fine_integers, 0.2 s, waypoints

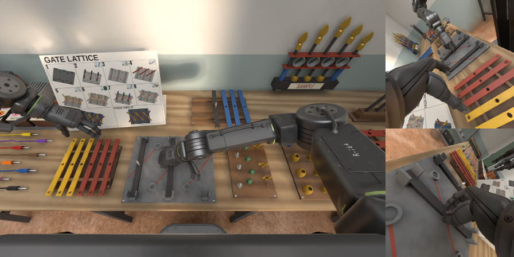R 364 82 23, 18 -1 -98, 0 100 -1, 18, tips 13 24 105, 20 54 106, 5 55 106, -8 35 47, -18 35 42. L 414 362 148, 0 0 -100, 0 100 0, 81, tips 13 11 103, 20 -89 104, 5 -90 105, -8 -33 56, -18 -33 50. Base. Head 0 55. Camera 126 2 597, 57 0 -82, 0 -100 0
36371,8233,2326,-30,29597,-95,1756,1267,2444,10492,2013,5449,10568,544,5472,10576,-805,3524,4732,-1839,3537,4249,41406,36175,14759,-3,31413,-1,8060,1267,1061,10321,1980,-8897,10429,532,-8953,10524,-833,-3339,5603,-1799,-3261,5031,0,0,0,1,9587

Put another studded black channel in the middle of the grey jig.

37182,7777,5459,-34,29583,-109,1989,1269,2308,10487,2009,5637,10565,541,5696,10554,-811,3535,4727,-1814,3541,4236,41390,36159,14794,-2,31408,3,8060,1262,1035,10330,1986,-8901,10427,537,-8955,10525,-828,-3319,5661,-1784,-3261,5020,4,-2,0,6,9583
